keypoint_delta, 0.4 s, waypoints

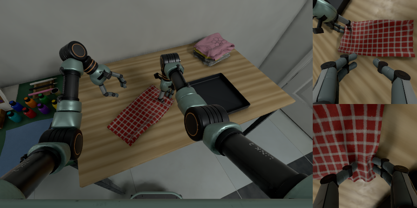R 52 639 496, -2 100 -4, 63 4 78, 35, tips 0 -26 145, 12 25 147, -12 26 147. L -174 528 459, 53 85 0, -52 33 -79, 37, tips 0 28 145, 12 -26 147, -12 -26 147. Base. Head 0 54. Camera 1457, 0 81 58, 100 0 0

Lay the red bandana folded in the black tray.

R500502500525501532482497478t500519494i500485496m500485496 L500500500503498503498501496t500498500i500501500m500500500 B500500500 E500500
